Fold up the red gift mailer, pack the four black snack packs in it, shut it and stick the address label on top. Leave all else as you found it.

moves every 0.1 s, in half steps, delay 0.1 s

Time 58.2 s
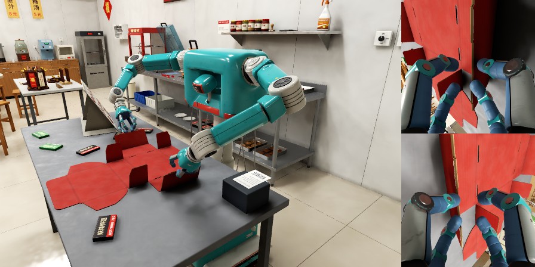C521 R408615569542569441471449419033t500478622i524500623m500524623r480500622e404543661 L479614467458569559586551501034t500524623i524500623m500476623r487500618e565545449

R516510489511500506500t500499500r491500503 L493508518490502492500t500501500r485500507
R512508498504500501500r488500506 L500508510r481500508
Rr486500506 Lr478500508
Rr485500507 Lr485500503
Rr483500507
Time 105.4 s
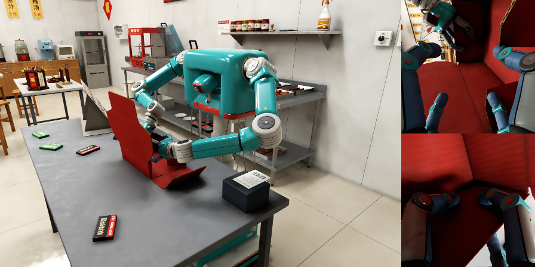C521 R419627542455568442411474538034t500477623i524500623m500523623r477500623e413579637 L455610504443525578568568528082t500547623i549500623m500451623r452500623e555579461

L518466476502502500500e519488492
Rr508500497 L517456464t500502500i502500500m500498500r497500500e518484490
Re509514504 L518448460500504500500e518474486
L513464473r498500500
Ri493500497r507500498
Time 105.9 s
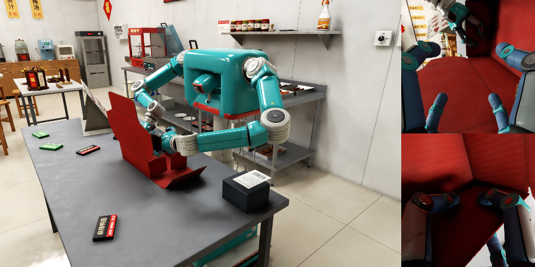C521 R419627542455568442411474538034t500477623i524500623m500523623r477500623e413578637 L460599496444525579568568527087t500550623i550500623m500450623r450500623e560573457

hold
L498498500
hold
hold
Rr506500498
L505510507500496500500
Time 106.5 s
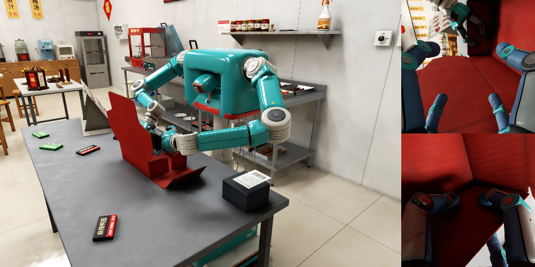C521 R419627542455568442411474538034t500477623i524500623m500523623r477500623e413578637 L460599495445524580568568527087t500550623i550500623m500450623r450500623e561572457

L518534521500488500500
L521548524500484500500
Rr505500498 L510540518498490502500
L495528517
L490526520502500498500
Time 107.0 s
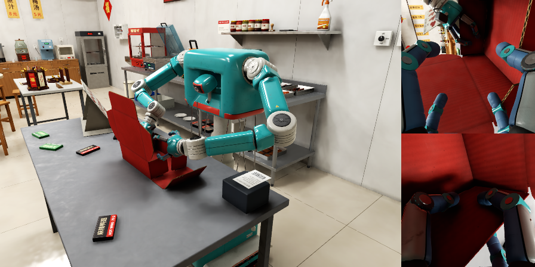C521 R419627542455568442411474538034t500477623i524500623m500523623r477500623e413578637 L462606499438524574565569532087t500550623i550500623m500449623r454500623e566577459

L484524522t500506501r493500500
L482522522t500509501r491500500
L485518519t500511500r489500500
Ri494500498r504500499 L494516511t500512500r488500500
Lt500514499r490500499
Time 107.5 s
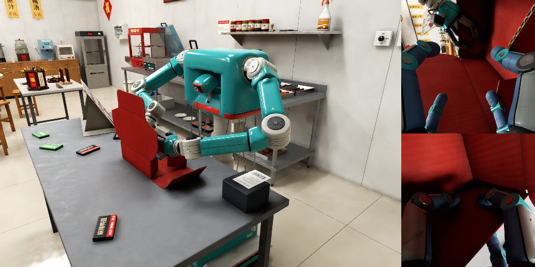C521 R419627542455568442411474538034t500477623i523500623m500523623r477500623e413578637 L458608505438524574565568533080t500543623i550500623m500449623r453500624e562579461

Lt500516499
Lt500517499
Rt500494500i500500498m500506500r497500499 Lt500518499r499500500
Ri501500498r496500499 Lt500519498r501500500
Ri502500498r495500499 Lt500520498r502500500
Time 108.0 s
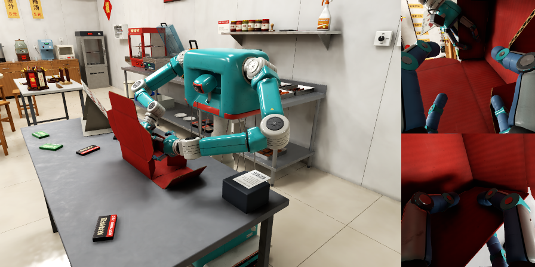C521 R419627542455568442411474538035t500476623i524500623m500524623r477500623e413578637 L458608505438524574566568533081t500544623i550500623m500449623r444500623e562580461

Ri502500499r495500500 Lt500521497r503500500
R497516507498502509500i502500500 Lt500521497r503500500
R497508505500494512500i502500500r498500501 Lt500522497r503500500
R498500502502488512500i502500501 Lr503500500
R495494503502492512500 Lt500518497
